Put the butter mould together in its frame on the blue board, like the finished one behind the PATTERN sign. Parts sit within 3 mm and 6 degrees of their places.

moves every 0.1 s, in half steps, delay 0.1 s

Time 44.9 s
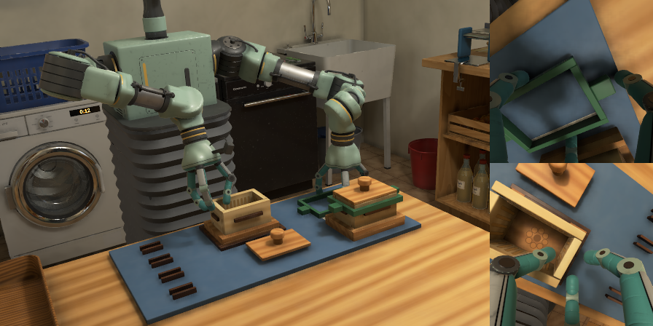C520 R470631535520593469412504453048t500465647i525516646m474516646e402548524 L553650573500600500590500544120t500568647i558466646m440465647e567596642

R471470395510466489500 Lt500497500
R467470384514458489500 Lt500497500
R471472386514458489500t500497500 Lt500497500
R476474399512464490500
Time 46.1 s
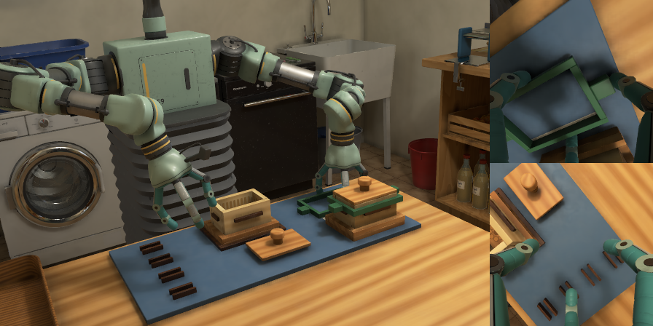C520 R463622503537593492436519426092t500446647i546527647m453527647e374550523 L553650573500600500590500544113t500561647i557468647m442467647e567596642

hold
Lt500492500m516507501
R501498503
hold
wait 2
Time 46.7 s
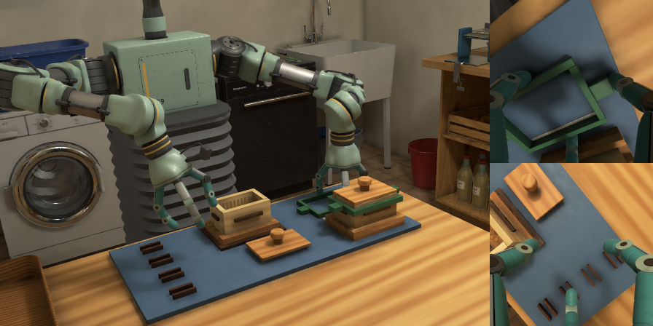C520 R463623503537593492436519426092t500446647i546527647m453527647e374550523 L553650573500600500590500544111t500560647i557469647m442467647e567596642

L499488502
L498476504
L499454502
L496434500
L481410493i483506501m516506501
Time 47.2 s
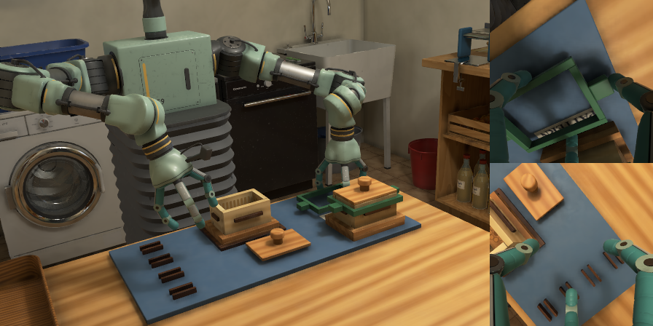C520 R463623503537593492436519426092t500446647i546527647m453527647e374550523 L553645573500600500590500544111t500560647i557469647m442468647e568594642

L462396486
R497498501 L433406472e498444441
L410428461e487452422
L392456452e474466407
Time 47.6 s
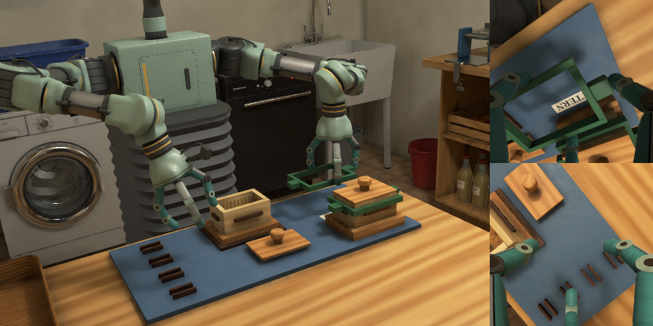C520 R463622503537593492436519426092t500446647i546527647m453527647e374550523 L546629570500600500590500544111t500560647i557469647m442468647e569585637

L385474449e463486402
L381486447e455494400
L381490447e447494399
L380490449e442490401
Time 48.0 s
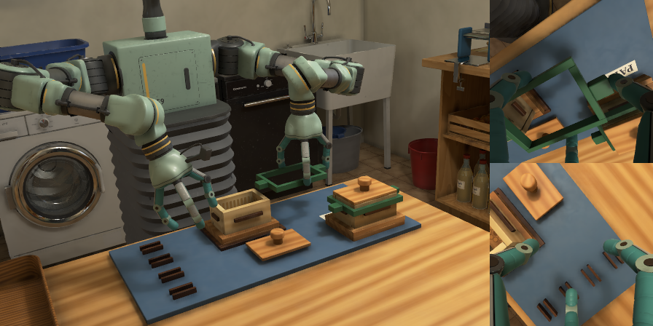C520 R463623503537593492436519426092t500446647i546527647m453527647e374550523 L525624560500600500590500544111t500560647i557469647m442468647e563580620

L382490450
L386494451i483505500m517505501e431490409
L396498454e429492417
L421510466
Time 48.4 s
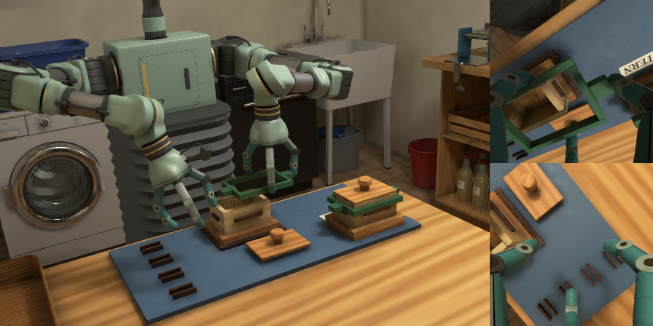C520 R463623503537593492436519426092t500446647i546527647m453527647e374550523 L504623550500600500590500544111t500560647i556468647m442467647e552578603

L450518480
L479516492501500503500
L494506499
hold
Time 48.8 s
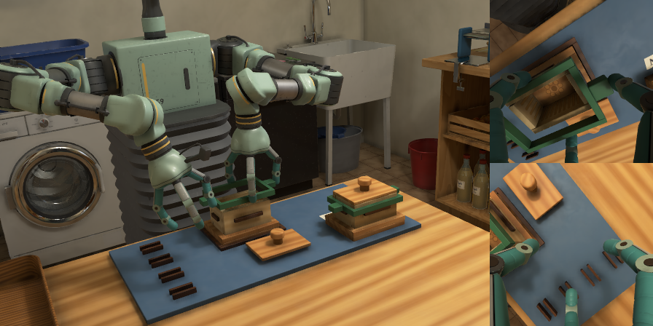C520 R463623502537593492436519426092t500446647i546527647m453527647e374550523 L495626546500600501590500544111t500560647i557468647m442467647e544579594

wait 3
Lt500494500i482505501
hold
L503498504
Lm518505501
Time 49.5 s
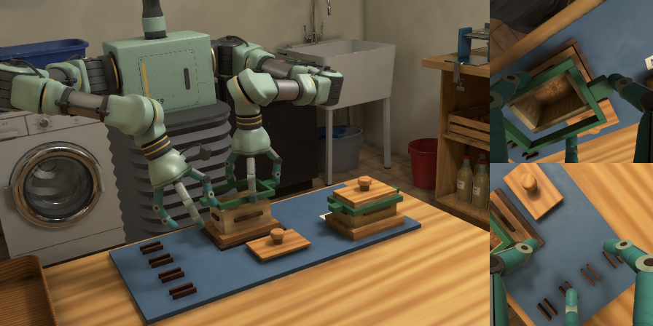C520 R463623502537593492436519426092t500446647i546527647m453527647e374550523 L495626546499600501590500544111t500560647i556468647m442467647e544580594

hold
hold
L498504504498500499500
L497510505t500495500
L499512506499500497500
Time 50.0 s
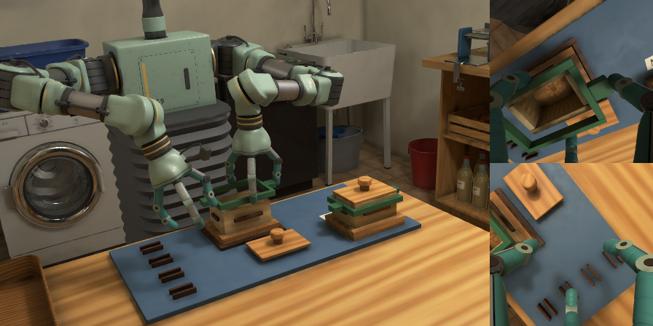C520 R463623502537593492436519426092t500446647i546527647m453527647e374550523 L495628547500600500590500544111t500559647i556468647m442467647e545581595

L501510503i482505501
L501508503
L499510502m518505501
L499514502
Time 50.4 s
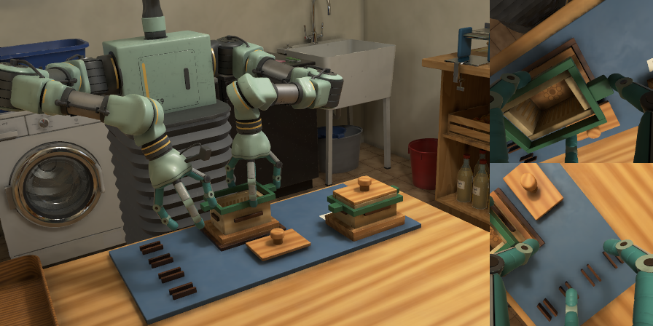C520 R463623502537593492436519426092t500446647i546527647m453527647e374550523 L495630547501600500590499544111t500560647i556468647m442467647e544582595

L501518503
L500518504
L500516504m518504501
L501512503
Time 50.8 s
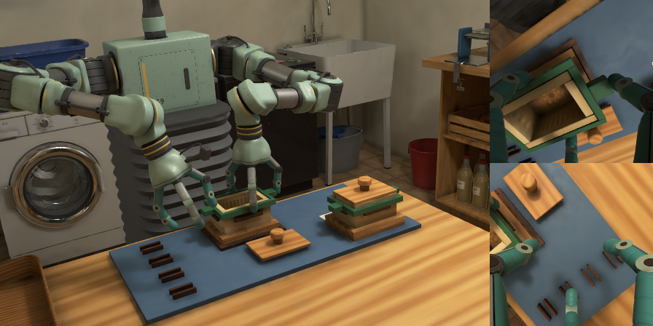C520 R463623502537593492436519426092t500446647i546527647m453527647e374550523 L495633547501600501590499544111t500560647i556468647m442467647e544584595

L501508503m517504501
L501504503i482504501
Lm518505501
L499498502i481505501
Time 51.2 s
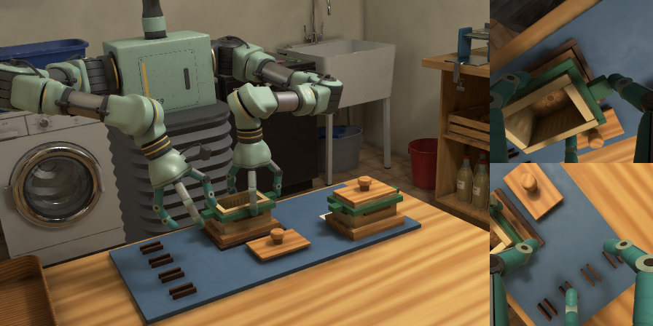C520 R463623503537593492436519426092t500446647i546527647m453527647e374550523 L495635547501600500590499544111t500559647i556467647m442466647e544585596

Lt500496500
Li482505501
hold
Lt500497500i487504501m513504501
Lt500499500i495501501m504501501
R503498504 L501496503t500501500i501500500m499500500
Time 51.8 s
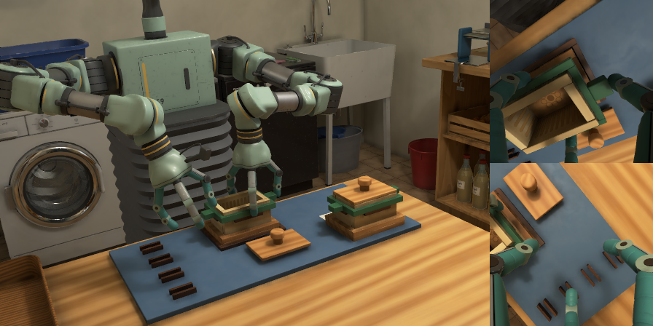C520 R463623502537593492436519426092t500446647i546527647m453527647e374550523 L495635547500600500590499544112t500560647i557467647m442466647e544585596

R518502509 Lt500502500i502499500m498499500
R539506517 L503492504498500499500t500504500i503498500m498498500
R567514526 L511482510496500498500t500505500i503498500m497498500
R592520536 L525470521495500497500t500513500i508495500m491495500
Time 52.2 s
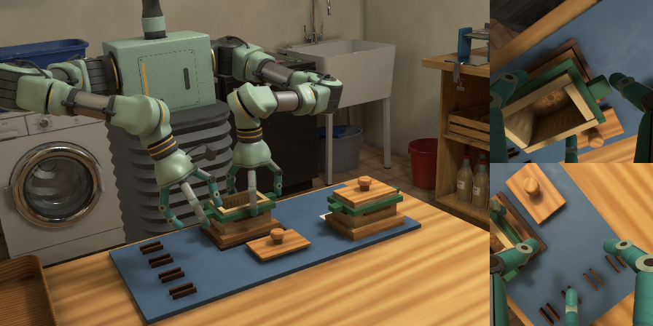C520 R469624504537593492436519426092t500446647i546527647m453527647e380551522 L495634547501600500590499544119t500563647i560466647m439464647e545585596

R614526544 L553462541489500495500t500513500m494496500
R626526548e630518507 L579458561483500489500m497498500
R622528546 L600458578476500486500
R607526541 L609458586472500484500
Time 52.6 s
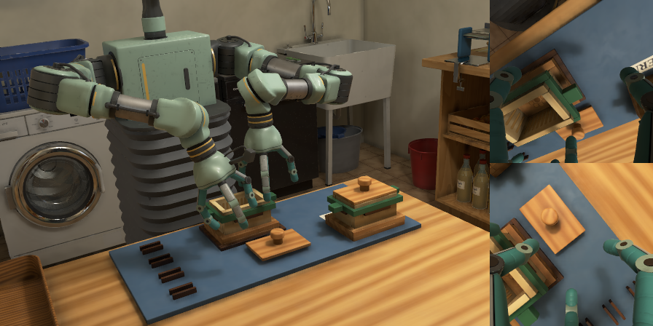C520 R488629511537593492436519426092t500446647i546527647m453527647e396553522 L506628554505600492590499544138t500576647i567461647m433461647e552581603

R576524530 L613458588470500483500
R549522519 L612460585471500482500
R522512509 L606462580475500483500
L594466572480500486500
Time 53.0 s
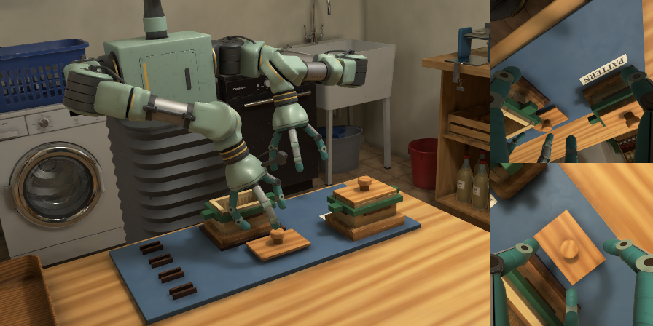C520 R502634516536593492436519426092t500446647i546527647m453527647e412557525 L527621569516595473590498544138t500576647i567461647m433461647e567577628

R497498501 L571472555487500489500
L550480540492500494500
L526488519
L509494509
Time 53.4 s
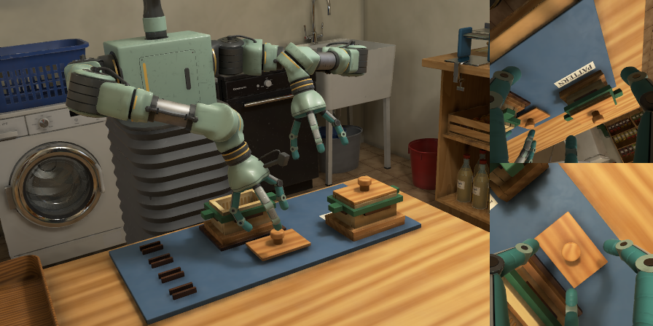C520 R502634516537593492436519426092t500446647i546527647m453527647e413558525 L540616579521591465589497545138t500576647i567461647m433461647e573574650

hold
hold
hold
hold
R495496502 L494496499
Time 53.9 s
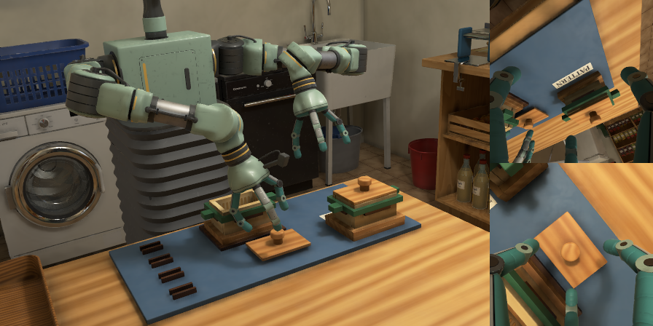C520 R502634516537593492436519426092t500446647i546527647m453527647e413558525 L541616579521591465589496545138t500576647i567461647m433461647e573574652

hold
hold
R497496501
hold
hold
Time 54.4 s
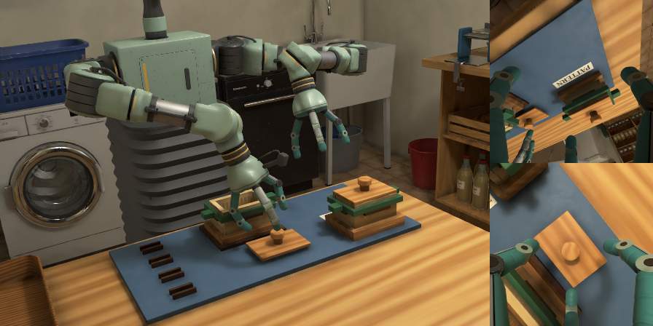C520 R502634516537593492436519426092t500446647i546527647m453527647e413558525 L541616579521591465589496545138t500576647i567461647m433461647e573574651

R504512502t500508500i494496500m507496500
R509528500t500512500i491494500m510494500
R513540500499500502500t500512500i490494500m510494500
R516538499t500512500i490494500m510494500
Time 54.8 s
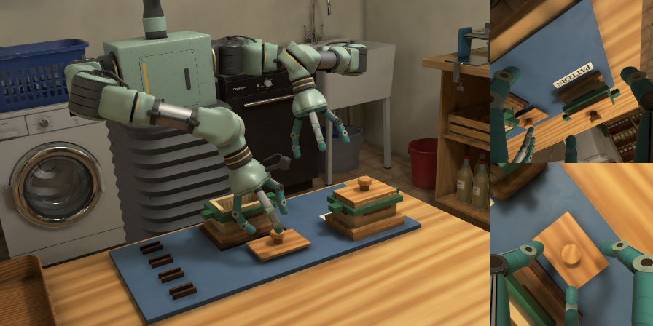C520 R503637516537593492436519426077t500454647i540524647m460523647e414559525 L541616579521591465589496545138t500576647i567461647m433461647e573574651

R513530502t500512500i489494500m510494500
R506520501t500513500i489493500m511493500
Rt500513500i489493500m511493500
Rt500513500i489493500m511493500
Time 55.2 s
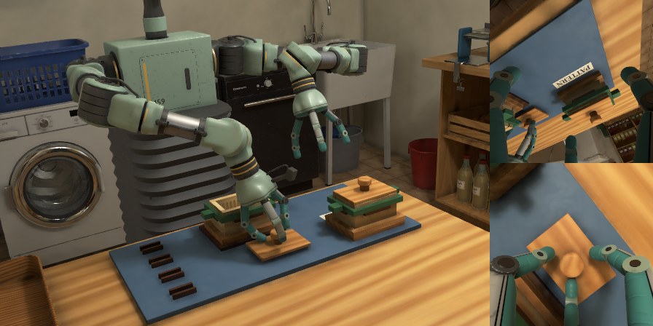C520 R506643516536593492435518426049t500469647i528517647m471517647e418564526 L541616579521591465589496545138t500576647i567461647m433461647e573574651

R497498501t500513499i488493499m512493499
Rt500512499i488493499m512493499
R497498501t500502499i497498499m503498499
Rt500512494i485491491m516491491
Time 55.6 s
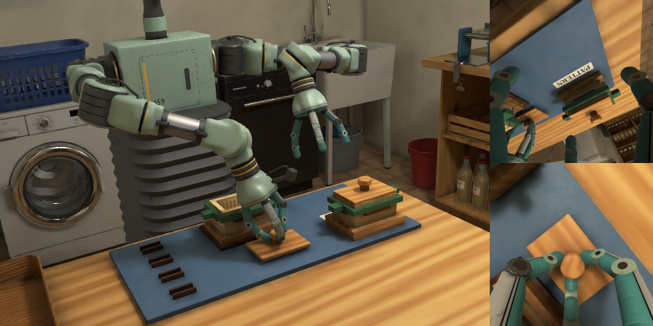C520 R506643516536593492435518426027t500481648i519511648m480511648e418564527 L541616579521591465589496545138t500576647i567461647m433461647e573574651

Rt500523486i472483479m529484479
hold
Rt500521488i473485482m527485482
R496494503
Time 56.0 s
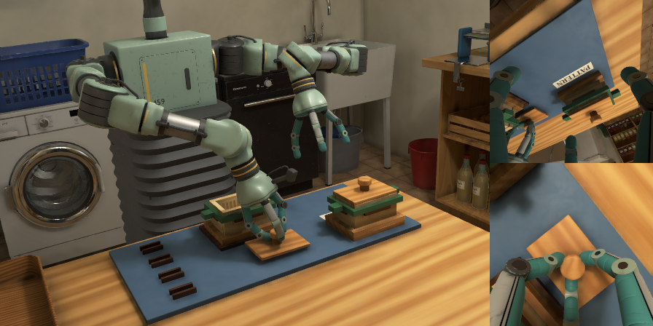C520 R506643516536593492435518426024t500482646i518510646m482510646e418564527 L541616579521591465589496545138t500576647i567461647m433461647e573574651

R496488503
R497478501i474484482
R497462501
R494444504
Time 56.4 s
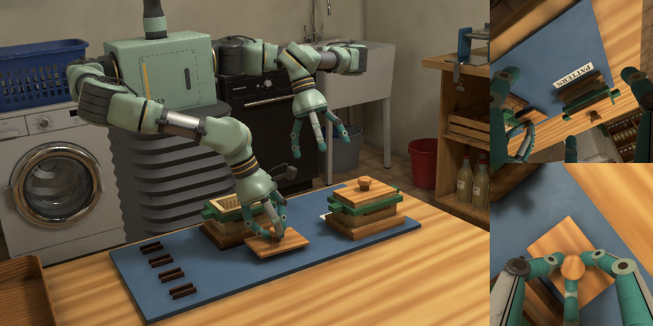C520 R506641516536593492435518426024t500482646i518511646m482510646e418563526 L541616579521591465589496545138t500576647i567461647m433461647e573574651

R485424513t500522487i472483480m528484480
R472408522499500497500t500525486i469481477m531482477
R451408536t500527483i466479473m534481473
R434418550501498498500t500529481i465479470m535480471
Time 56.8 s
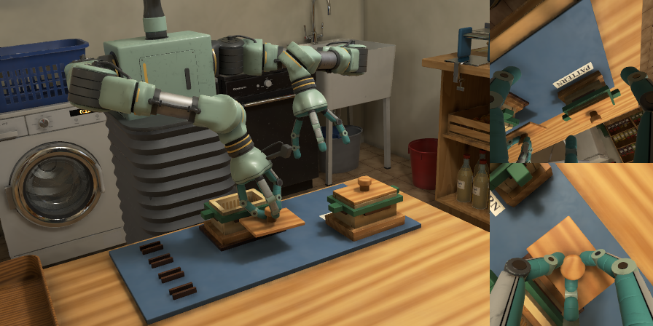C520 R503628518537593491436518426023t500482646i518511646m482510646e414555526 L541616579521591465589497545138t500576647i567461647m433461647e573574651

R425436559501498498500
R425452559t500528482m535480472
R439476548
R457496533503500499500
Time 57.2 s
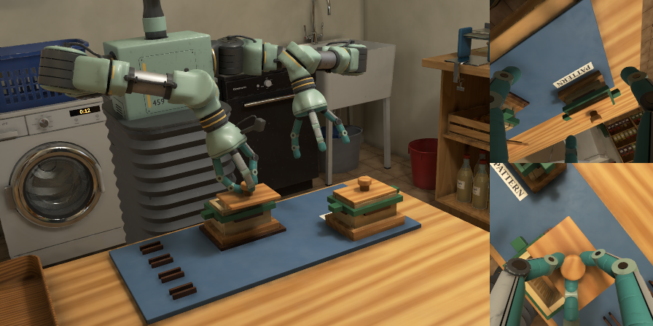C520 R489616529538592491436519425023t500482645i518511646m483510646e399543524 L540616579521591465589496545138t500576647i567461647m433461647e573574651

R479504516
hold
hold
hold
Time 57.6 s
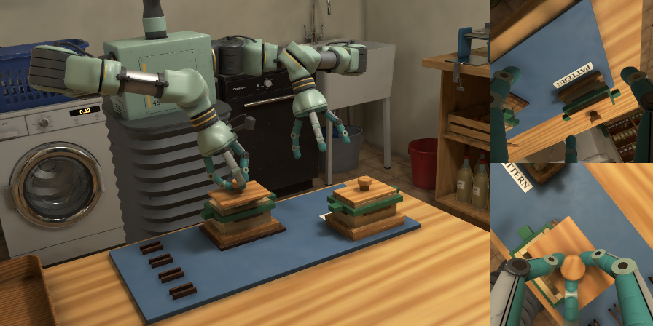C520 R487617531538592492436520426023t500482645i518511646m483510646e397544524 L541616579521591465589496545138t500576647i567461647m433461647e573574651

hold
R496500518498498499500
R493502532497498496500
R491506551496498494500
R490510557496500494500
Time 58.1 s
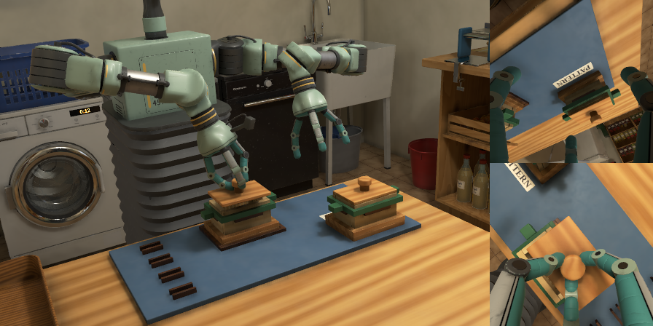C520 R486618533539592492437520425023t500482645i518511646m483510646e397544524 L541616579521591465589496545138t500576647i567461647m433461647e573574651

R492518549498500495500
R493522532
R496520513i465478471
R497514505
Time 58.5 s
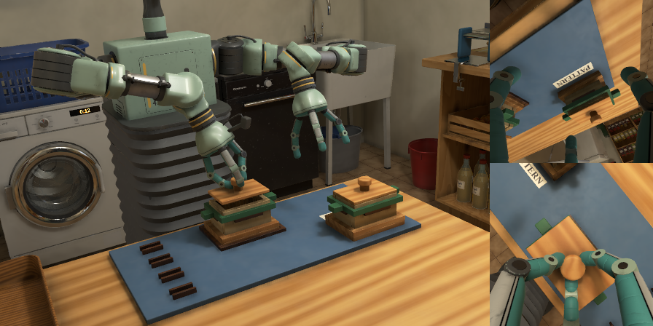C520 R485621542542590491438521425023t500482645i518511646m483510646e398545524 L541616579521591465589496545138t500576647i567461647m433461647e573574651

R497512501
R497510501
R497508501
R497506501
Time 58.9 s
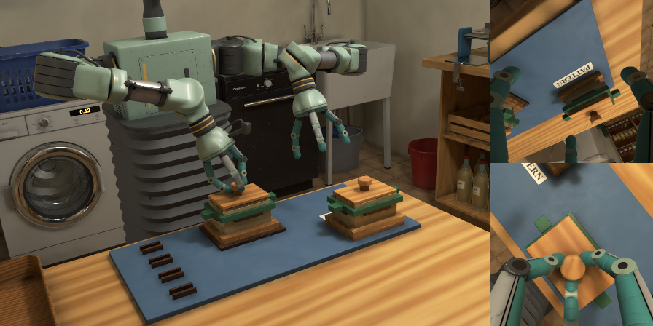C520 R485624542542590491438521425023t500482645i518510646m483510646e399548523 L541616579521591465589496545138t500576647i567461647m433461647e573574651

R497504501
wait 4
Rt500515493i480487488m520489489
Rt500499500i499500500m501500500
R497496501t500499500i501501500m499501500
Rt500498500i502501500m498501500
